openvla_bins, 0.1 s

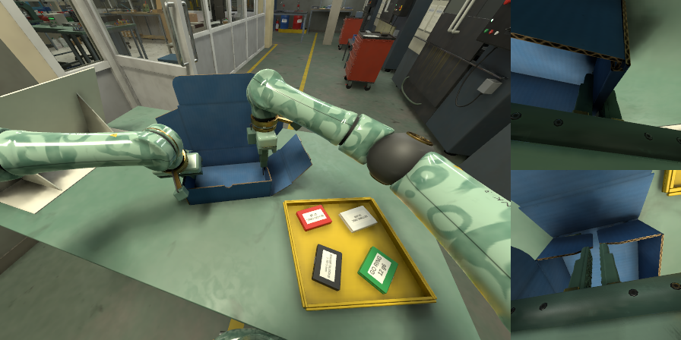R 24 -28 529, 1 71 70, 14 69 -70, 13. L -204 17 534, -6 29 96, -99 9 -9, 9. Base. Head 0 46. Camera 440, 0 -69 -72

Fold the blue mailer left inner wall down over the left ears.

128 128 128 128 128 128 33 128 128 128 128 128 128 10 128 128 128 128 128
